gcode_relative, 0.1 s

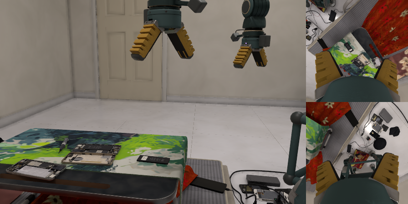R 464 20 596, 0 0 -100, 0 -100 0, 87. L 362 472 641, 0 0 -100, 0 100 0, 87. Camera -87 811 671, 80 -56 -22, -57 -82 0

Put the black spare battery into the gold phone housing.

T1 G91 G1 X-0.6 Y-0.2 Z-2.8
T2 G91 G1 X-0.5 Y-0.3 Z-2.7 A0.0 B0.0 C0.0 S87.0
